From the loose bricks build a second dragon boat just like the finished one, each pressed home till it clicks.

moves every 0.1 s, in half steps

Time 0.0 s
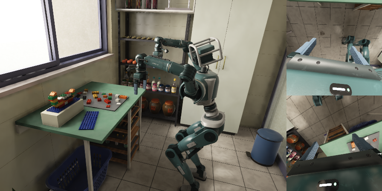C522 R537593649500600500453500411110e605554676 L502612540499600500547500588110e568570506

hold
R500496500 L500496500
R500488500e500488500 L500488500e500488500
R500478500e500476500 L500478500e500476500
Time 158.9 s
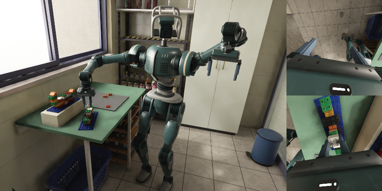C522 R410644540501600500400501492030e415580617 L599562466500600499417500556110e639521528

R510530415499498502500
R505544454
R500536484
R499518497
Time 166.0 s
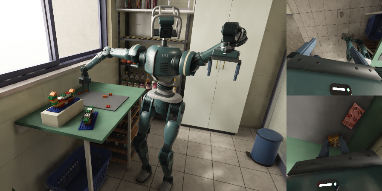C522 R367668680499600500403500476030e428571668 L599563466500600499417500556110e639520528

hold
hold
hold
R505476491499502497500
R514454480
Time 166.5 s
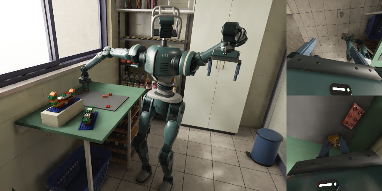C522 R367668680500600500403500476030e429570669 L599563466500600499417500556110e639520528

R533450452498502499500
R553458420498504499500
R560470401500504500500
R563482396500504500500
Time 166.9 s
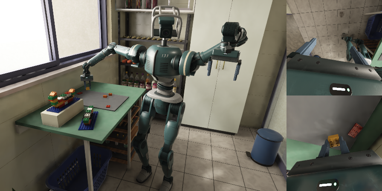C522 R377657665500600501402500479030e438562679 L599563466500600499417500556110e639520528

R561488392498504499500
R557488390498504499500
R551488388498506499500
R545488387499506497500
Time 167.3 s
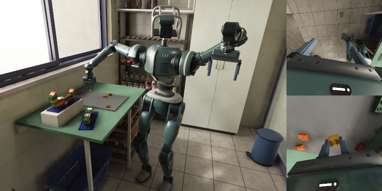C522 R387654645499600500402499481030e439558680 L599562466500600499417500556110e639520528

R541488385499504497500
R537488385498504499500
R533488384498504499500
R531488383500504500500
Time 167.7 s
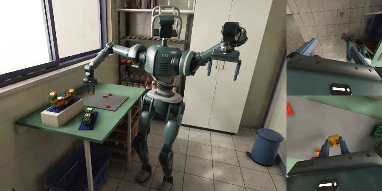C522 R396651621500600500401500485030e433562674 L599563466500600499417500556110e639520528

R529488382500504500500
R527486381500506500500
R525486382
R525488382500504500500
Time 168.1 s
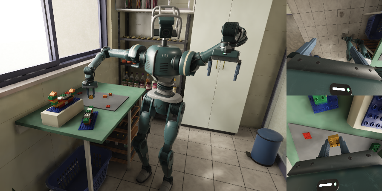C522 R403648592500600500401500488030e423571661 L599562466500600499417500556110e639520528

R525492384500504500500
R525498389500504500500e468532410
R519510414
R513522444499502502500
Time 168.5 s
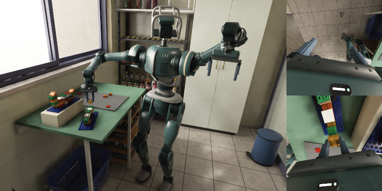C522 R407648570500600500400500491030e417578642 L599563465500600499417500556110e639521528

R507522474
R502512492
hold
hold
